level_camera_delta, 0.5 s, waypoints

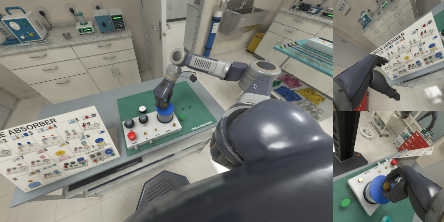R -7 463 377, 1 100 0, -68 1 -73, 26, tips 13 25 125, 24 66 126, 7 67 126, -10 40 66, -21 39 59. L -464 318 -12, 0 100 0, 50 0 -86, 96, tips 15 12 123, 21 -106 124, 4 -106 125, -13 -107 122, -28 -104 102. Base. Head -30 54. Camera 628, 0 81 59, 100 0 0

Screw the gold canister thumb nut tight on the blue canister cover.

R500500500500568500481t507536485i497484494m499481491r500500495l500500497 L500500500 B500500500
